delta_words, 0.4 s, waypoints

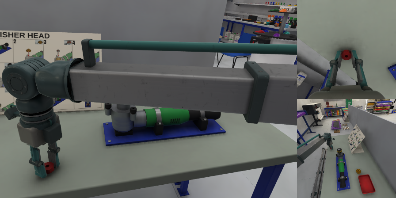R -222 383 382, 0 100 0, 40 0 91, 27. Base. Camera 403, 3 44 90, 100 -7 0

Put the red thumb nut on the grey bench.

R down 2 open 11 B500500500
